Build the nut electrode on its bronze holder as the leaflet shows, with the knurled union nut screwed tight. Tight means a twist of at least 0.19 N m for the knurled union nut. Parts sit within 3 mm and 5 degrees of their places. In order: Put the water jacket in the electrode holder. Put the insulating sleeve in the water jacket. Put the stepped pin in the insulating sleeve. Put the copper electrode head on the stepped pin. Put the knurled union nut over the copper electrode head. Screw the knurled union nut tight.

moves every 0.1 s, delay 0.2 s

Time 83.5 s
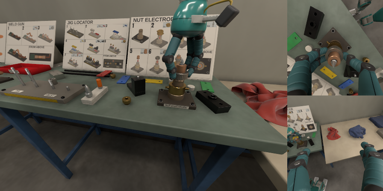C532 R590455212533559573592498460126t500425646i512574647m488574647e603469123 L527525312500600500412500452035t500526645i512474647m488473646e453472323 E537531

L500499500500514500500
L500500500500497500500
hold
hold
hold
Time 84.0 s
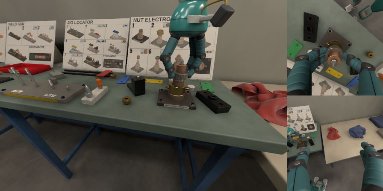C532 R590455212533559573592498460126t500425646i512574647m488574647e603469123 L527525312500600501407501464035t500526645i512473647m488474646e453471323 E537531

hold
L500499499t500486495i500513496m500512497
Lt500495499i500504499m500504499
L500498500t500501500i500499500m500499500
L500496500t500502500i500498500m500498500
L500488500t500503500i500497500m500497500
L499478499t500504500i500496500m500496500
L498466498t500512500i500489500m500489500
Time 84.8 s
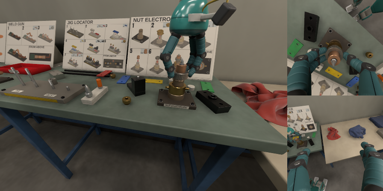C532 R590455212533559573592498460126t500425646i512574647m488574647e603469123 L527523312500600501407501464040t500528645i512471647m488471647e453470323 E537531

L496458497500500499500t500512500
L491462493504500495500
L486474489508500490500
L483483486510500488500t500502500
L482487485510500488500
